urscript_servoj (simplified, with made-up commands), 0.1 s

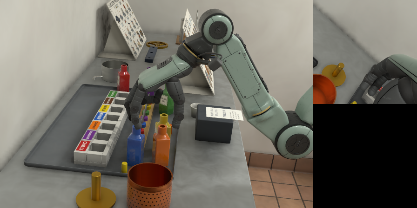R joints -6 26 120 2 -109 -2, 631 83 174, -1 0 -100, 99 15 -1, 71, tips 20 7 149, 30 97 150, 8 97 150, -14 48 80. Torso joints 679. Base. Camera 567 943 594, 7 -91 -40, -99 -10 6
servoj([-0.1023, 0.4527, 2.0911, 0.0318, -1.9063, -0.0264])
rq_move(99)
set_thumb([0.020, 0.007, 0.149])
set_index([0.030, 0.097, 0.150])
set_middle([0.008, 0.097, 0.150])
set_ring([-0.014, 0.048, 0.080])
set_torso([0.679])
set_base([0.000, 0.000, 0.0000])

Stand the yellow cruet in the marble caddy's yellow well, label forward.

servoj([0.0232, 0.4454, 2.0709, 0.1380, -1.8808, -0.1412])
rq_move(125)
set_thumb([0.020, 0.018, 0.149])
set_index([0.030, 0.095, 0.150])
set_middle([0.008, 0.094, 0.150])
set_ring([-0.013, 0.048, 0.080])
set_base([0.000, 0.000, -0.0002])
